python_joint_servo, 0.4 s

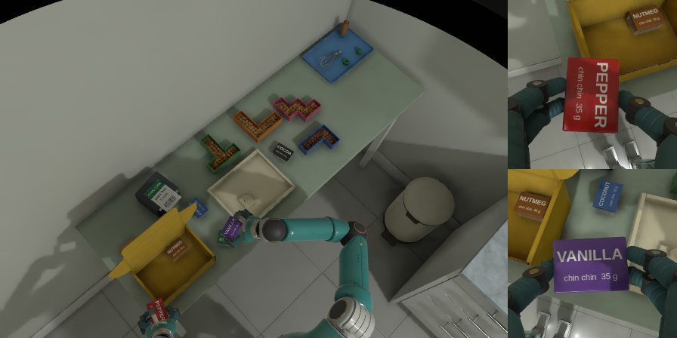R joints 42 57 -17 127 53 -88 124, 495 -224 151, 54 19 -82, 33 -94 0, 67, tips 0 -44 145, 12 40 146, -12 40 146. L joints 47 43 -24 136 42 -103 134, 447 139 151, 55 -20 -81, -34 -94 0, 48, tips 0 32 145, 12 -33 147, -12 -33 147. Torso joints 462. Base. Camera 158 104 1714, 26 -31 -91, -68 -73 5
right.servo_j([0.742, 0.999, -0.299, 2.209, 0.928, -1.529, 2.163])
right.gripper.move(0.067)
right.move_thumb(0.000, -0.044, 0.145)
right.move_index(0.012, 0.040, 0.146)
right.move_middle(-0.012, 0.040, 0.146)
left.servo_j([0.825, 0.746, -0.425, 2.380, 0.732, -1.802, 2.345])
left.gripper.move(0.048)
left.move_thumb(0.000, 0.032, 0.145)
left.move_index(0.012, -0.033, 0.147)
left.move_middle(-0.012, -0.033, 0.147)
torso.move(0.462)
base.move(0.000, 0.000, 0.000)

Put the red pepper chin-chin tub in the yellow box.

right.servo_j([0.740, 1.000, -0.297, 2.206, 0.929, -1.526, 2.160])
right.gripper.move(0.053)
right.move_thumb(0.000, -0.035, 0.145)
right.move_index(0.012, 0.033, 0.146)
right.move_middle(-0.012, 0.033, 0.146)
left.servo_j([0.828, 0.744, -0.428, 2.377, 0.731, -1.804, 2.346])
left.gripper.move(0.033)
left.move_thumb(0.000, 0.023, 0.143)
left.move_index(0.012, -0.025, 0.146)
left.move_middle(-0.012, -0.026, 0.146)
base.move(-0.004, 0.010, 0.004)
